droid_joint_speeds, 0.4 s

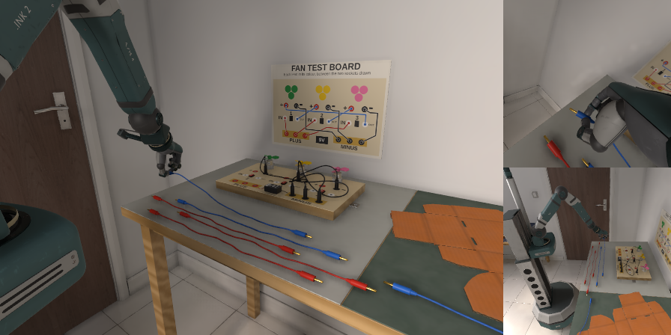R joints -8 37 113 -12 18, 628 100 64, 8 19 -98, 99 -11 5, 0, tips 17 36 106, 19 56 108, 7 45 62. Torso joints 597. Base. Camera -124 -415 364, 90 30 -31, 31 -95 -3

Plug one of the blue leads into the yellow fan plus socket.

[0.03, -0.31, 0.05, 0.08, -0.67, 1.00, 0.000, 0.000, 0.000, 0.000, 0.000, 0.000, 0.000, 0.000, 0.000, 0.000, 0.000, 0.000, 0.000]
